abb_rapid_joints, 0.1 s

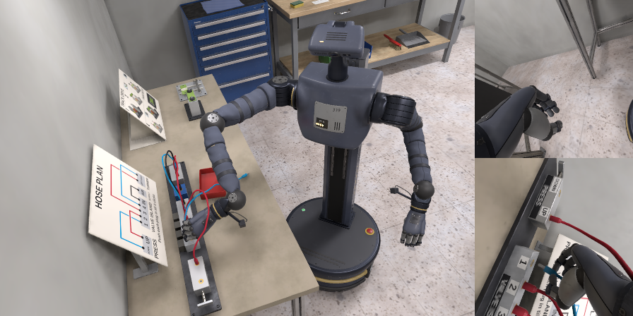R joints 92 29 -117 80 25 -83 40, 695 -328 949, 12 -90 -42, 99 14 0, 1, tips 19 35 106, 19 56 108, 7 45 62, -10 43 56, -22 42 51. L joints -51 5 27 120 44 -41 -31, 201 363 659, 0 0 -100, -100 -1 0, 15, tips 15 -32 124, 21 -62 125, 4 -62 126, -12 -63 122, -28 -65 109. Torso joints 673. Base. Camera 1201 335 1936, -61 -45 -66, -49 86 -13
T_ROB_R: MoveAbsJ [92.3,29.3,-117.3,79.9,25.4,-82.5,40.2], vmax, fine, tool0;
T_ROB_R: g_MoveTo 1.0;
T_ROB_R: Set_thumb [18.7,34.9,105.7];
T_ROB_R: Set_index [18.6,56.4,107.5];
T_ROB_R: Set_middle [6.7,45.3,62.4];
T_ROB_R: Set_ring [-10.5,43.4,56.0];
T_ROB_R: Set_little [-22.0,41.9,50.7];
T_ROB_L: MoveAbsJ [-51.4,5.4,27.0,120.1,44.0,-40.9,-31.3], vmax, fine, tool0;
T_ROB_L: g_MoveTo 15.1;
T_ROB_L: Set_thumb [15.1,-31.7,124.2];
T_ROB_L: Set_index [21.0,-61.8,125.5];
T_ROB_L: Set_middle [4.1,-61.8,125.6];
T_ROB_L: Set_ring [-12.5,-62.8,121.7];
T_ROB_L: Set_little [-27.7,-64.9,109.2];
Set_torso [672.8];
Set_base [0.0,0.0,0.0];

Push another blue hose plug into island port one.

T_ROB_R: MoveAbsJ [91.8,29.4,-117.4,80.1,24.9,-82.6,40.7], vmax, fine, tool0;
T_ROB_R: g_MoveTo 0.0;
T_ROB_R: Set_thumb [19.2,44.9,100.8];
T_ROB_R: Set_index [20.5,46.4,101.5];
T_ROB_R: Set_middle [6.7,45.3,62.5];
T_ROB_R: Set_ring [-10.6,43.5,56.1];
T_ROB_R: Set_little [-22.2,41.9,51.1];
T_ROB_L: g_MoveTo 15.2;
T_ROB_L: Set_thumb [15.4,-31.1,124.8];
T_ROB_L: Set_index [21.0,-61.7,125.5];
T_ROB_L: Set_middle [4.1,-61.9,125.7];
T_ROB_L: Set_ring [-12.5,-63.0,121.8];
T_ROB_L: Set_little [-27.7,-65.2,109.0];
